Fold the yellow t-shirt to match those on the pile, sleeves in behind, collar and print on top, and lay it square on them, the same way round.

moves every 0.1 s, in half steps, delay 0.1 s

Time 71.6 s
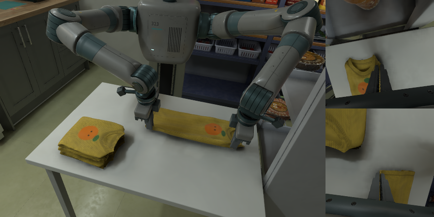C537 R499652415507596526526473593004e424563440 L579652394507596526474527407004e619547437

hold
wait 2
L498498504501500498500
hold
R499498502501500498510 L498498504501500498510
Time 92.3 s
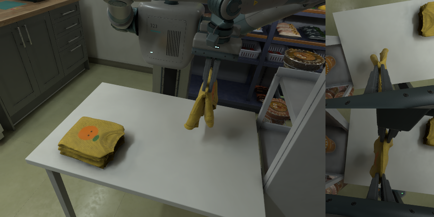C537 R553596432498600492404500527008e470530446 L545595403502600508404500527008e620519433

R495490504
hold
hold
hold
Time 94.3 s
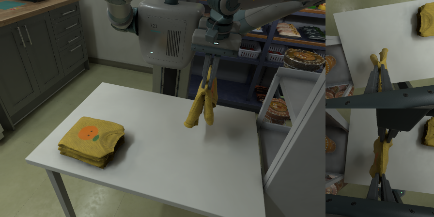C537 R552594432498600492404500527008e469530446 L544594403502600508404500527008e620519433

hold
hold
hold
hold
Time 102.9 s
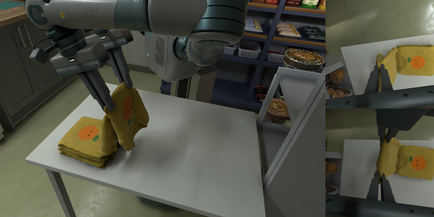C537 R481595399534592481411538526008e408554477 L472595370538592498411537526007e530527356

R549496490500486500500 L561496487501488498500 B501503475
R549498490499488502500 L562498486500488500500e558522481 B501503476
R549500490499488502500 L559498487500488500500e558524481 B501502476
R545498492498488499500 L559498488498488499500e555524482 B501502477
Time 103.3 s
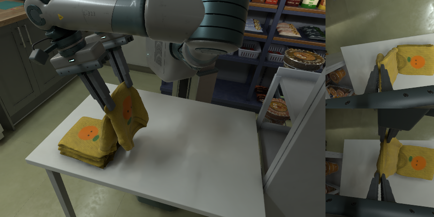C537 R481595399533592481411537527008e411554479 L472595370538593498411537526007e530529351

R545498492498488499500 L556498489498488499500 B501502478
R540498492498488499500 L553498490498488499500 B501503480
R540498492500490500500 L550496491500488500500 B501502481
R538498493500490500500 L549498490501490498500 B501502482
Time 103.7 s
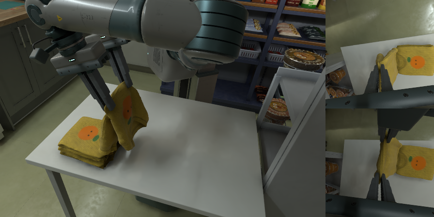C537 R481595399533592481411538526008e414554481 L473595370538592497411537526007e529532348

R534498496500492500500 L542498493501492498500 B501502484
R529498497500492500500 L537498495500492500500 B501502486
R525498495500494500500 L531498494500494500500 B500501489
R522498498500494500500 L527496496500494500500 B500501491
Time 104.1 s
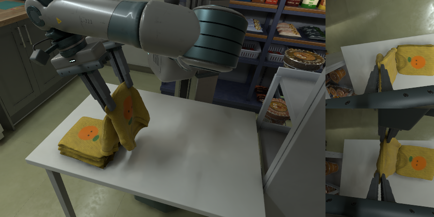C537 R481595399533592481411537526008e416554482 L473595370538592498411537526007e528535346

R519498499 L522496498 B500501493
R513498500 L516496500 B501500495
R506498501498498499500 L509498500
hold
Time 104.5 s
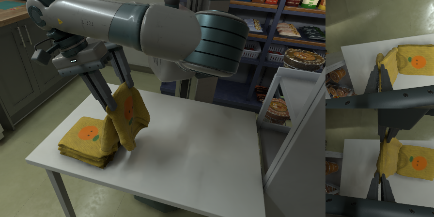C537 R482595399533592481411537526008e417554482 L474595370538592498411537526007e528536345

hold
L504498502
hold
hold
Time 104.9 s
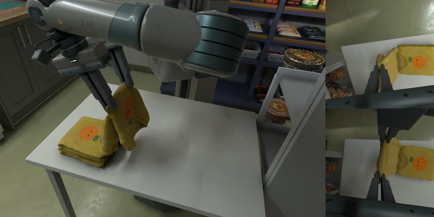C537 R482595399534592481411538525008e416555482 L474595370538592498411538526007e529536345

R501498503
hold
hold
hold
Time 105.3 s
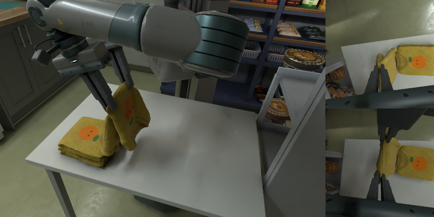C537 R482595399534592481411538525008e416555482 L474595370538592498411538526007e529536345

hold
hold
R512504499 L513504498e509498500
R523512494501500498500 L523510494498500499500e520496501
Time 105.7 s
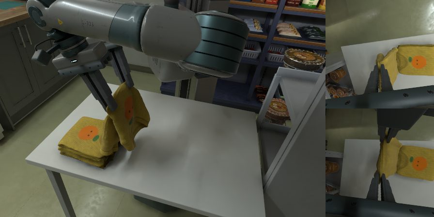C537 R482595399534592481411538525008e416555482 L474595370539592498411538526007e529536345

R532518492 L529518493e524496502
R532522492499500497500 L529520493499500497500e522498501
R521524495 L521524495e513498500
R512526499 L512524499e506498501
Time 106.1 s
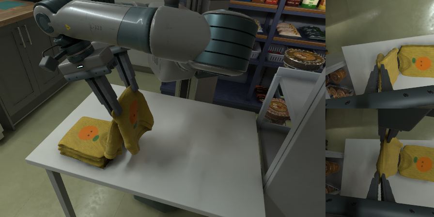C537 R487598397535592481411539525008e418556479 L478598368539592498411539525007e533535345

R504528502 L504528502e501496503
R501530503 L499528502e495494504
R495528504 L496528503e491492504
R493526505 L493526505e486488506
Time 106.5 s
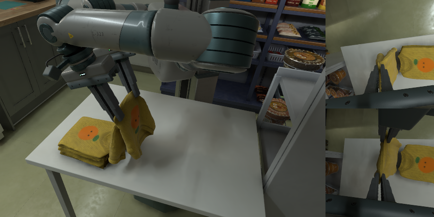C537 R487603397535592481411539525008e417560479 L478603368540592498412539525007e533534346

R482524508 L484524509
R474520511 L473520513498500499500
R463518514499500497500 L463518514
R455516517 L453516516
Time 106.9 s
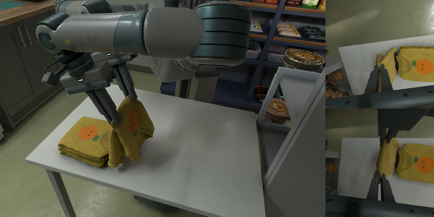C537 R483607398535592481412539525008e415562481 L475607369540591497412540525007e528532347

R449516518 L450516516499500497500
R449516518 L450516516
R452518517499498497500 L452516517
R455520517 L455518517
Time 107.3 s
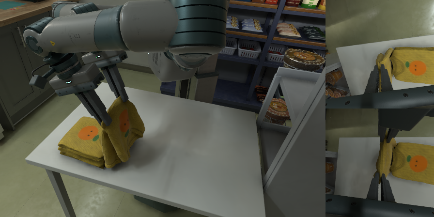C537 R475610400536591480412541525008e410566486 L467610371542591497412541525007e518529350

R457520516 L456520515
R457522516 L456522515498498499500
R457522516 L457522516
R456524515 L457522516e442510510
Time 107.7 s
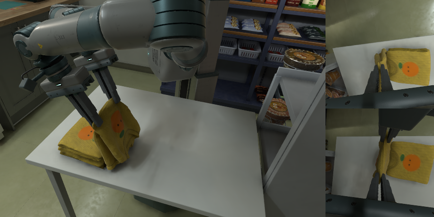C537 R468613402537591481412541524008e406570490 L460613373542591497413542525007e509528352

R456524515 L457524516500500500500e446522503
R458522514499500497500 L458522514e449524502
R469516511 L469516511
L483508507500500500500
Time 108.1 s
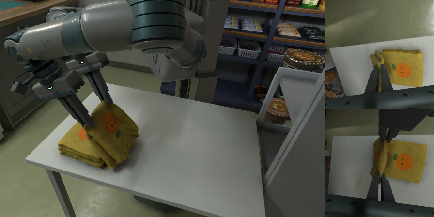C537 R461617404538590480413542524008e403573494 L453617375543590497413542525007e502530353

hold
hold
hold
L501498503
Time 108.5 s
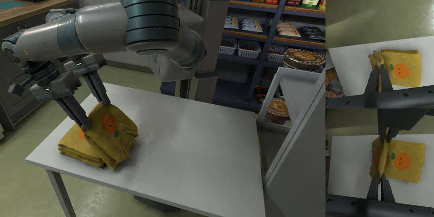C537 R461618404539590480413543524008e402574495 L452618375543590497413542525007e501531353

hold
R494504506 L494504506
R485514508499502502500 L485512508
R474524511 L474522511
R467528512 L467528512
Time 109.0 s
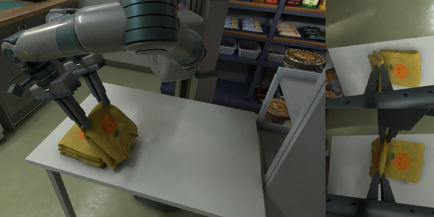C537 R459619405538590480413542525008e401575496 L451619376543590497413542525007e498531354

R466530513 L466530513
R466530513 L466530513
R466528513 L467530514
R466528513 L467528512
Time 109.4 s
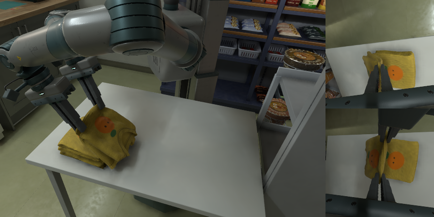C537 R454624406538590480413542525008e399578499 L445624377543590497413542525007e492533356

R466528513 L467526512
R466528513 L467526512
R468526513 L468526513499500502500
R468524513 L468526513
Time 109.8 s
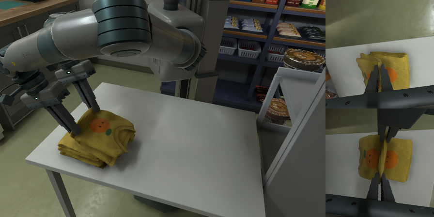C537 R448629408538590480413542525008e397582502 L440629379543590497413542525007e485535358

R468524513 L468526513
R468526513 L467524512
R469524511 L468524513
R471524512 L469522511e462526511
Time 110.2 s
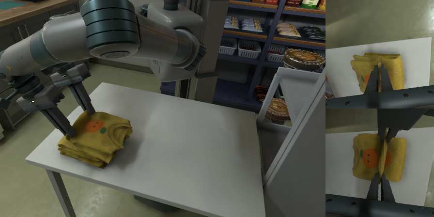C537 R443633410538590480413542525008e396585505 L435633380543590497413542525007e480537360

R472520510 L474520511
R474518511 L477516508
R479514509 L480514507
R482510508 L483510507
